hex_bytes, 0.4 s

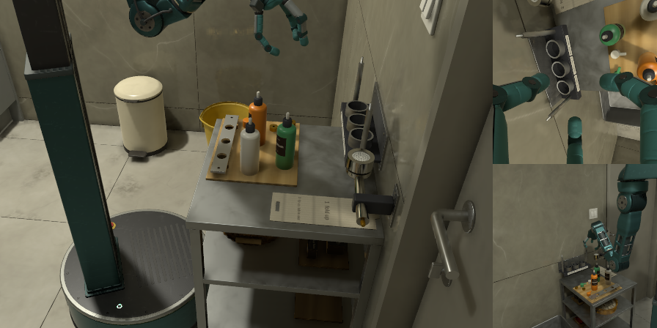R 107 448 1066, 44 88 -16, -55 41 73, 65, tips 0 -41 153, 35 20 152, -35 20 152. Base. Camera 773, 1 60 80, 100 -1 0

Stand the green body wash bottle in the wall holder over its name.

7EB8098008008008008EB80080080080080080080080080083F7FF76A
